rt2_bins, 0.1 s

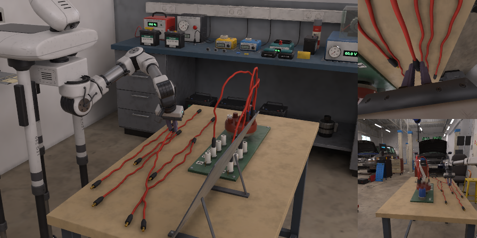R 625 154 887, -3 42 -91, -99 -12 -2, 14. Base. Camera 1331 -1377 1566, -38 86 -35, 91 41 0

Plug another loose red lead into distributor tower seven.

0 135 134 135 122 126 140 254 128 128 128
